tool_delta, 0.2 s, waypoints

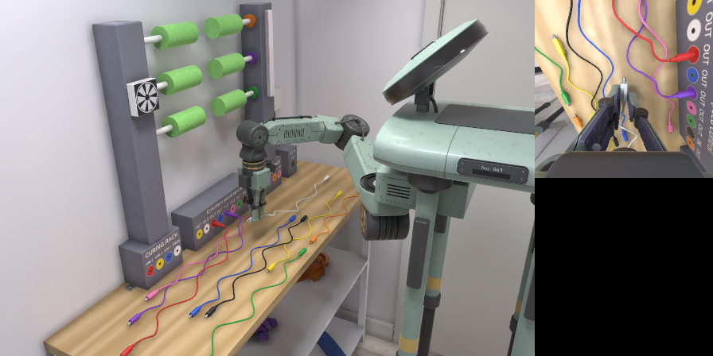R -57 656 1242, -1 100 -1, -72 0 69, 11. Base. Camera 753, -1 40 92, 100 3 0

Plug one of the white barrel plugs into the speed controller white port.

R512506500500500520489 B500500500
